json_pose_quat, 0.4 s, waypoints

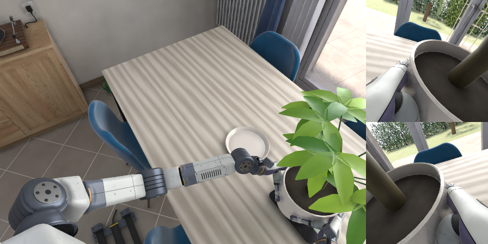R 772 -66 131, 17 82 -55, 98 -22 -2, 96, tips 9 -34 108, 15 132 105, 2 127 112, -13 121 113, -28 117 92. L 770 16 131, 17 -82 -55, -98 -21 2, 96, tips 11 34 109, 16 -134 103, 2 -130 110, -13 -123 111, -28 -118 92. Base. Camera 304 -97 979, 25 54 -80, 87 -48 -5
{"right": {"position": [0.772, -0.066, 0.131], "rotation": [0.305, -0.690, -0.546, -0.364], "gripper": 0.096, "thumb": [0.009, -0.034, 0.108], "index": [0.015, 0.132, 0.105], "middle": [0.002, 0.127, 0.112], "ring": [-0.013, 0.121, 0.113], "little": [-0.028, 0.117, 0.092]}, "left": {"position": [0.770, 0.016, 0.131], "rotation": [0.305, 0.689, -0.548, 0.364], "gripper": 0.096, "thumb": [0.011, 0.034, 0.109], "index": [0.016, -0.134, 0.103], "middle": [0.002, -0.130, 0.110], "ring": [-0.013, -0.123, 0.111], "little": [-0.028, -0.118, 0.092]}, "base": [0.000, 0.000, 0.000]}

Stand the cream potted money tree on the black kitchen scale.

{"right": {"position": [0.775, -0.045, 0.133], "rotation": [0.296, -0.681, -0.568, -0.354], "thumb": [0.015, -0.030, 0.111], "index": [0.021, 0.123, 0.112], "middle": [0.004, 0.124, 0.113]}, "left": {"position": [0.775, -0.007, 0.133], "rotation": [0.296, 0.679, -0.571, 0.354], "thumb": [0.015, 0.031, 0.111], "index": [0.021, -0.127, 0.109], "middle": [0.004, -0.125, 0.113], "little": [-0.029, -0.118, 0.090]}}
